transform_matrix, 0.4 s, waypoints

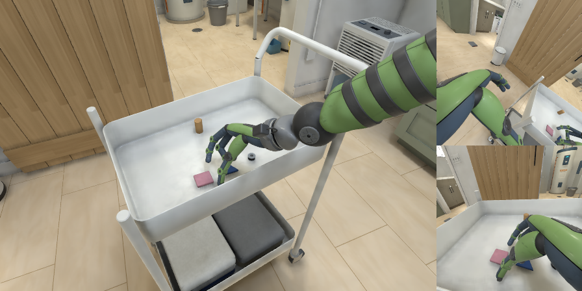R 743 3 722, 2 60 -80, 99 7 7, 36, tips 15 4 146, 15 76 144, 6 34 81. L 520 296 921, 53 -58 -61, -63 -76 18, 118, tips 15 27 141, 23 -110 144, 6 -110 144. Camera 368 115 1171, 69 -22 -69, -35 -93 -5
right matrix: -0.103 0.995 0.015 0.743 0.797 0.074 0.599 0.003 0.595 0.074 -0.800 0.722; gripper: 0.036; thumb: 0.015 0.004 0.146; index: 0.015 0.076 0.144; middle: 0.006 0.034 0.081
left matrix: 0.568 -0.626 0.534 0.520 -0.287 -0.759 -0.584 0.296 0.771 0.179 -0.611 0.921; gripper: 0.118; thumb: 0.015 0.027 0.141; index: 0.023 -0.110 0.144; middle: 0.006 -0.110 0.144

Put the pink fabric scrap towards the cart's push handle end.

right matrix: -0.080 0.996 0.033 0.747 0.786 0.042 0.617 0.025 0.613 0.075 -0.786 0.711; gripper: 0.035; middle: 0.006 0.033 0.081
left matrix: 0.568 -0.626 0.535 0.520 -0.287 -0.759 -0.584 0.296 0.772 0.178 -0.611 0.921
